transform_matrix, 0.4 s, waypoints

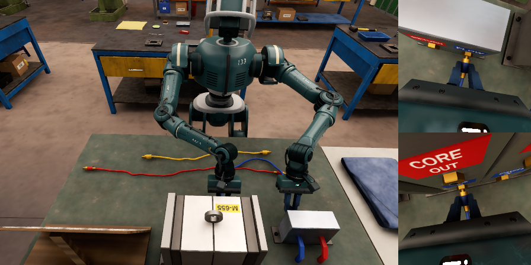R 642 -32 906, 45 -1 -89, -1 -100 1, 18. L 643 209 916, 44 -1 -90, 0 -100 1, 18. Base. Camera 1055 -124 1639, -74 1 -67, -1 100 2
right matrix: 0.894 -0.010 0.448 0.642 -0.004 -1.000 -0.014 -0.032 0.448 0.011 -0.894 0.906; gripper: 0.018
left matrix: 0.900 -0.003 0.436 0.643 0.002 -1.000 -0.010 0.209 0.436 0.010 -0.900 0.916; gripper: 0.018
base: 0.000 0.000 0.000

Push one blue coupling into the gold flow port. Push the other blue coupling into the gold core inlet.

right matrix: 0.889 -0.012 0.458 0.654 -0.006 -1.000 -0.014 -0.033 0.458 0.010 -0.889 0.907; gripper: 0.000
left matrix: 0.896 -0.004 0.444 0.655 0.002 -1.000 -0.011 0.208 0.444 0.011 -0.896 0.918; gripper: 0.000
